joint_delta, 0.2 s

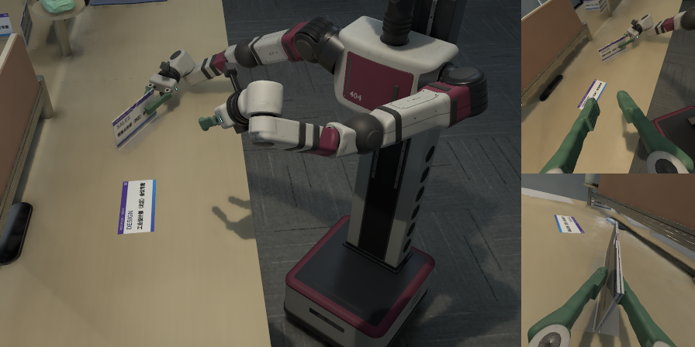R joints -14 62 32 -10 70 -118, 319 -644 55, 94 19 -27, 19 -98 0, 4. L joints 89 -4 34 -116 91 -57, 497 -188 316, -12 -77 -62, -99 15 1, 30. Torso joints 635. Camera 1232 529 1043, -59 -47 -65, -62 78 0

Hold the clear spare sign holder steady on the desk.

R501501498496501507518 L501500499500500499500
